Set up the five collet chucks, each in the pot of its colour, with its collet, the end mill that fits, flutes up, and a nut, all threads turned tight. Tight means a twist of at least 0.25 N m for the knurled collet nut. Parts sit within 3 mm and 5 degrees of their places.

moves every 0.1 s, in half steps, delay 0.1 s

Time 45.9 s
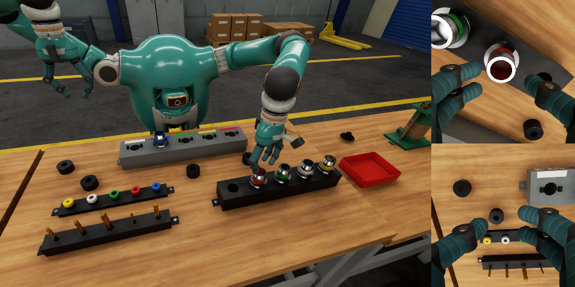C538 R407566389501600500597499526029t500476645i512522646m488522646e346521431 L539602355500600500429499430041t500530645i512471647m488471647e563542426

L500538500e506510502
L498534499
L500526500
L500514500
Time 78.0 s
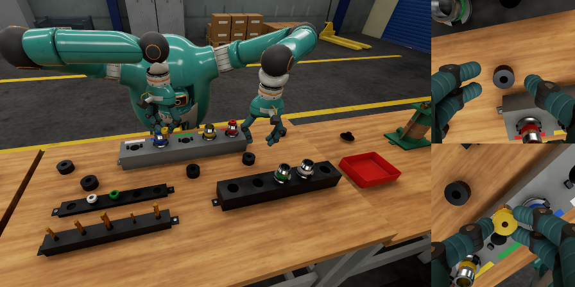C538 R470592387500600500410500544016t500483645i512517647m488515647e393536381 L541596375499600500400499494042t500530645i512471646m488471647e576538442

R586482561 L540502464500472500500
R586484561 L541502464500470500500
R586488561 L541504464500470500500
R580496559e586486526 L539508466498474499500
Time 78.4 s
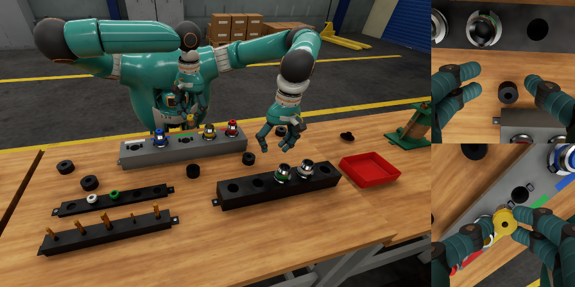C538 R489588401500600501410500544016t500483645i512517647m488515647e413532383 L550596367499600500404499472042t500530645i512471646m488471647e575540438

R572504553e577490527 L536510469499476497500e487506482
R550514536e553500518 L526512476501478498500e487502484
R529520520 L516512480500484500500
R512516509 L508510490498492499500
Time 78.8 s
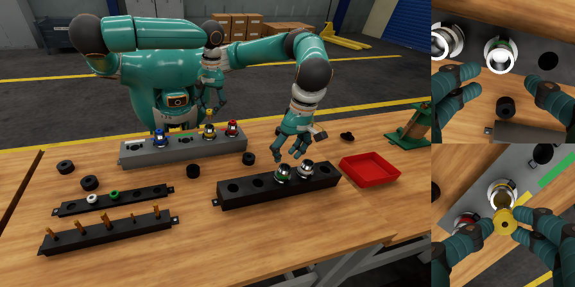C538 R502590411500600501410500544016t500483645i512517647m488515647e430530389 L557599361500600500410500455042t500530645i512471646m488471647e572541434

hold
L502498501500500500500
hold
hold
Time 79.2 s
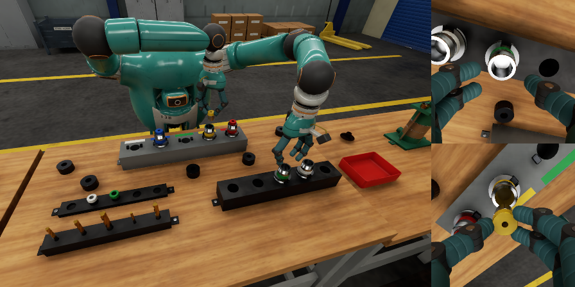C538 R503592412501600501410500544016t500483645i512517647m488515647e432531389 L558599360500600500411500453042t500530645i512471646m488471647e572542434

hold
hold
R495514492 L499514502
R491528484501500503500 L499528502
R492532486 L500538500
